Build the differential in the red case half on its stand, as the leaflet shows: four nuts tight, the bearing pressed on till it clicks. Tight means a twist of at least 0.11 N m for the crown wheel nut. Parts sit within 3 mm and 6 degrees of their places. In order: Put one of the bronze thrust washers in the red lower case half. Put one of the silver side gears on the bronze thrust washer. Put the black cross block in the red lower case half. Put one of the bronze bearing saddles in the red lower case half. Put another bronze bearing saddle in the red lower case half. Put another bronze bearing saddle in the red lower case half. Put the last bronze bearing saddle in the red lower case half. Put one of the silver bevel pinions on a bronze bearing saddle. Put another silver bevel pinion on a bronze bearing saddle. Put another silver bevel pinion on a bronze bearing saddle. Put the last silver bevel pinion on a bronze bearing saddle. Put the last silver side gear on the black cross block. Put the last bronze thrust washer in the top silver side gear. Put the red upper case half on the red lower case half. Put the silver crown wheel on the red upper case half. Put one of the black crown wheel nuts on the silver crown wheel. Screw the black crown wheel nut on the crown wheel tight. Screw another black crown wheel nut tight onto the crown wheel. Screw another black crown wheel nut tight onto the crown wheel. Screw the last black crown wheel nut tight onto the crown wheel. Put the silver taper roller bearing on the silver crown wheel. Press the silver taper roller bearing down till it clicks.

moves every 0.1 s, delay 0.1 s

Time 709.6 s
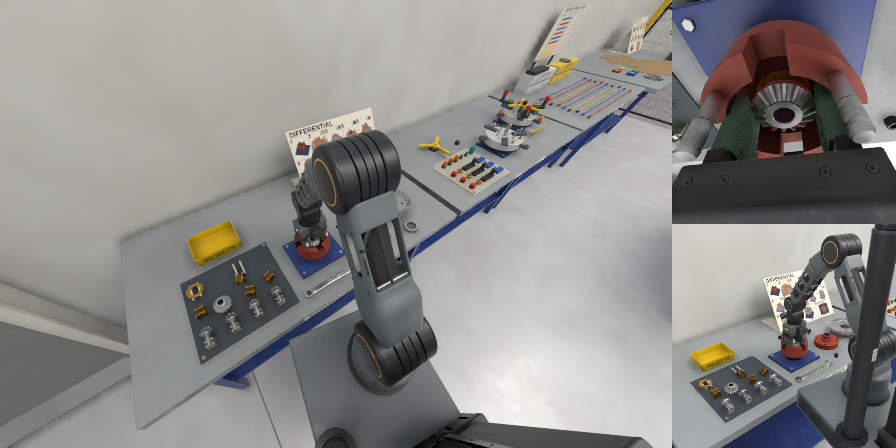C551 R481660360501600500582500557053e508548311

R500496500
R501489500
R502478500
R506472503
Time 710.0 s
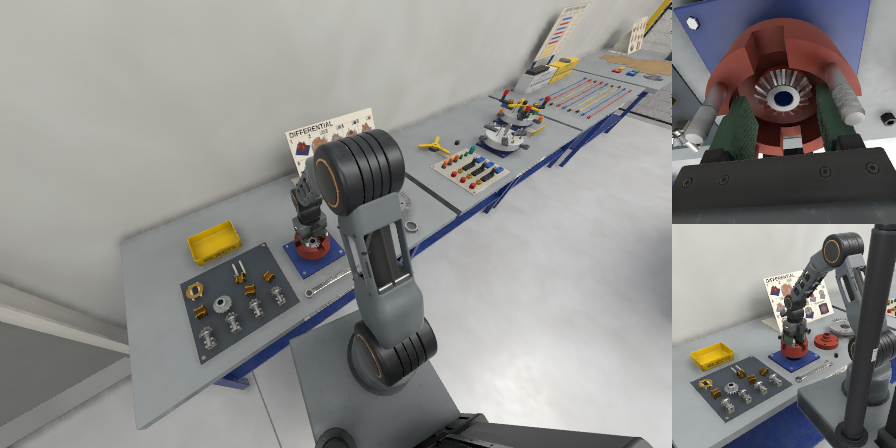C551 R481656360501600500582500557056e508547309

R512467509499498500500
R519469519500496500500
R525477531500495500500
R527487542500495500500
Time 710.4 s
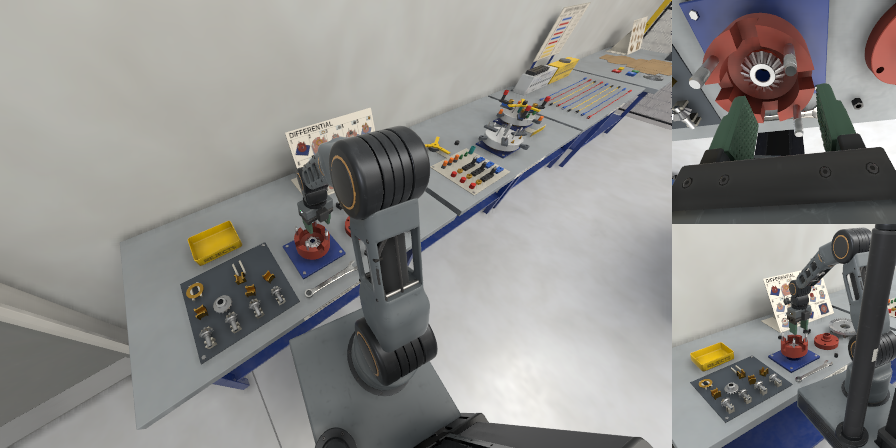C551 R486644365500600500581500559056e514543304

R526497547500495500500
R524507550500495499500
R522518552501495499500
R521528552501496500500
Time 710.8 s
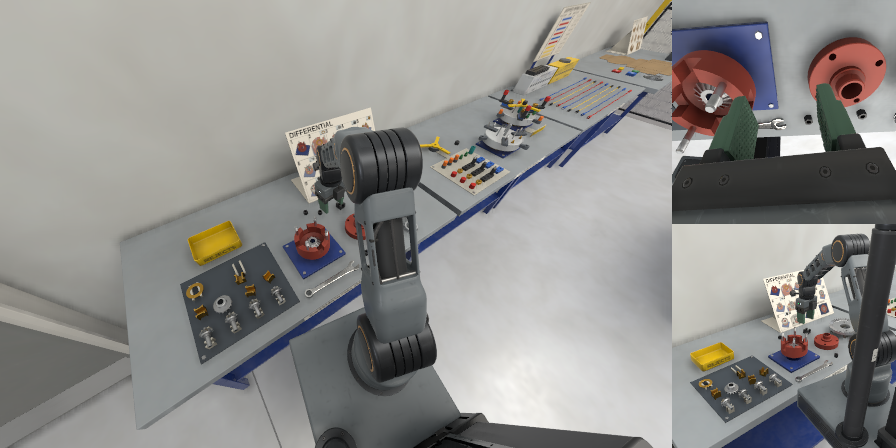C551 R497642385500600499576501565056e516548316

R521534551501496500500
R519535546501497500500
R515532538501498500500
R510523526
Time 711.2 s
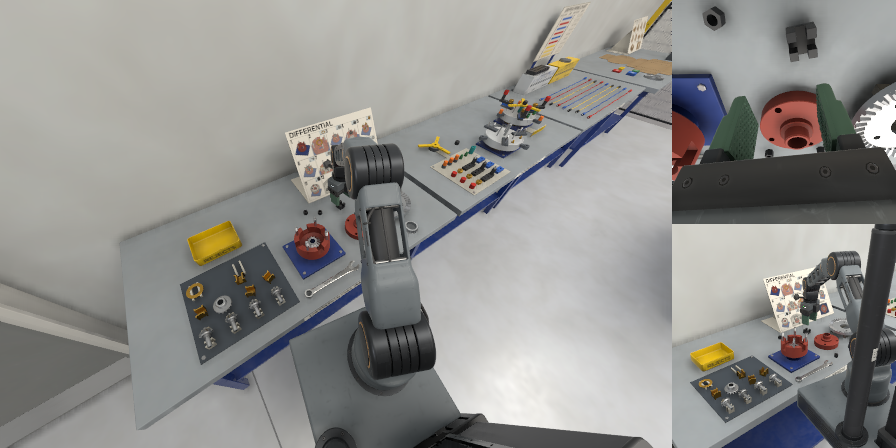C551 R507657409500600500571501570056e518565334

R505513514
R502506506
hold
R500501500500499500500
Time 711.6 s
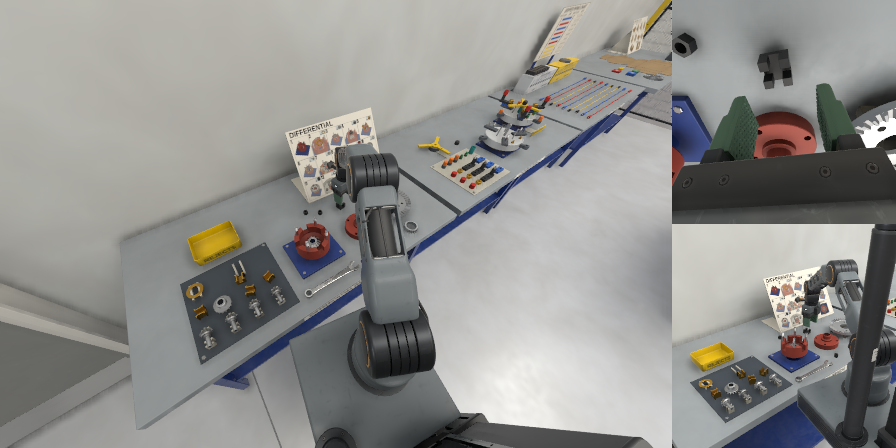C551 R509662415500600500571500570056e519574340

hold
hold
R496502502500500500486
R493505503
